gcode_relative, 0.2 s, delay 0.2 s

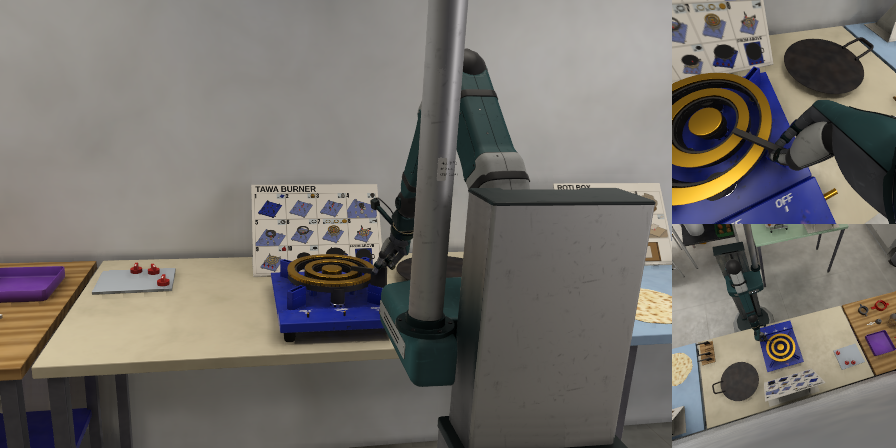R 567 107 950, 7 56 -83, 68 -64 -37, 0, tips 15 37 125, 17 56 125, 7 45 63. Base. Camera -855 432 1464, 96 -14 -26, -14 -99 3

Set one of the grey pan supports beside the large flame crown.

G91 G1 X-0.6 Y-0.1 Z-3.6
